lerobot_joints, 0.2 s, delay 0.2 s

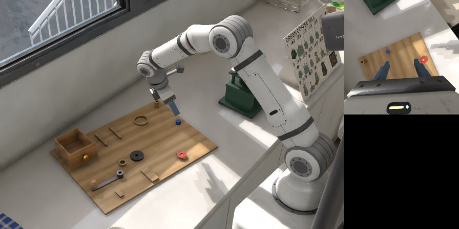R joints -4 43 89 -23 62 -47, 622 -35 172, -16 -36 -92, -90 43 0, 68. Torso joints 536. Base. Camera -281 953 1233, 52 -57 -64, -73 -69 2
{"j1.pos": -4.2, "j2.pos": 42.6, "j3.pos": 89.0, "j4.pos": -22.9, "j5.pos": 62.1, "j6.pos": -47.3, "grip.pos": 62, "t1.pos": 536.2, "forward.pos": 0.0, "left.pos": 0.0, "turn_left.pos": 0.0}

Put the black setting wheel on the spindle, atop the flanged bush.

{"j1.pos": -12.2, "j2.pos": 49.3, "j3.pos": 83.3, "j4.pos": -18.6, "j5.pos": 62.4, "j6.pos": -40.3, "grip.pos": 62, "t1.pos": 536.2, "forward.pos": -0.2, "left.pos": 0.0, "turn_left.pos": 0.0}
